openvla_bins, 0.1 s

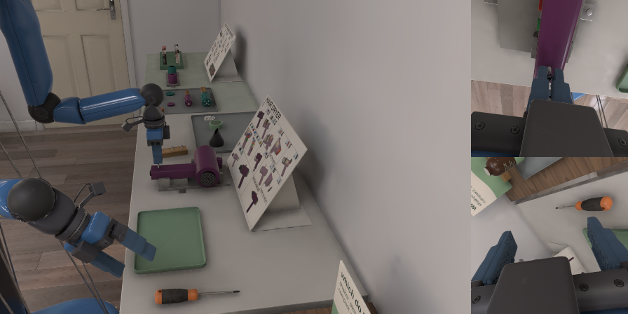R -203 204 833, 68 58 44, -72 45 52, 94. L -258 6 1408, 0 87 49, 12 48 -87, 8. Base. Camera 802, 1 -87 -49

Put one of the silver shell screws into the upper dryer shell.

128 128 128 128 128 128 255 128 130 129 128 128 128 0 128 128 128
